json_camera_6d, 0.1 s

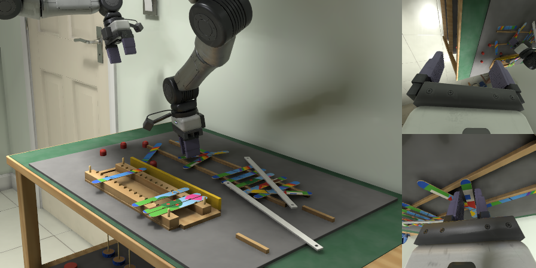R -28 44 1418, 14 94 32, -36 -25 90, 25. L -255 -255 1704, 24 97 -2, 58 -16 -80, 94. Base. Camera 492, 1 -96 -29
{"right": {"position": [-0.028, 0.044, 1.418], "rotation": [-0.921, 0.242, -0.306, -0.365, -0.255, 0.896], "gripper": 0.025}, "left": {"position": [-0.255, -0.255, 1.704], "rotation": [0.777, -0.178, 0.604, 0.582, -0.164, -0.796], "gripper": 0.094}, "base": [0.000, 0.000, 0.000]}

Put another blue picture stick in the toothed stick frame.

{"right": {"position": [-0.027, 0.050, 1.420], "rotation": [-0.919, 0.250, -0.305, -0.366, -0.252, 0.896], "gripper": 0.025}, "left": {"position": [-0.254, -0.256, 1.704], "rotation": [0.777, -0.179, 0.604, 0.582, -0.164, -0.797], "gripper": 0.094}, "base": [0.000, 0.000, 0.000]}
